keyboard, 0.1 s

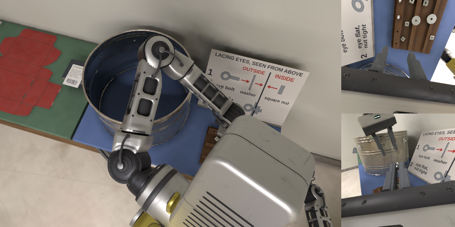R 358 923 260, -69 -9 72, 72 -10 69, 6. L 219 914 352, 14 97 18, -38 22 -90, 42. Base. Camera 1117, 1 91 41, 100 -1 0

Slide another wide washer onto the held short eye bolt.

R> d10 r6 s11 i3 j5 x6 L> d14 f17 s9 k2 e1 j1
